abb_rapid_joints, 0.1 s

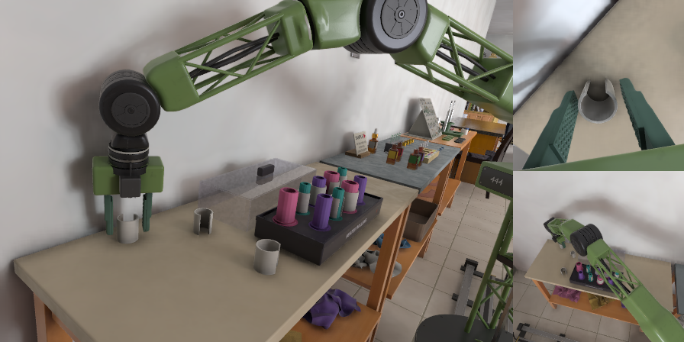R joints -1 70 49 -9 60 88, 1151 -6 19, 1 -14 -99, -99 -13 0, 51. Torso joints 654. Base. Camera 1114 600 332, -30 -91 -29, -95 28 11
MoveAbsJ [-1.4,70.2,49.4,-9.1,60.1,88.3], vmax, fine, tool0;
g_MoveTo 51.4;
Set_torso [653.7];
Set_base [0.0,0.0,0.0];

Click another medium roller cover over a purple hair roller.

g_MoveTo 27.4;
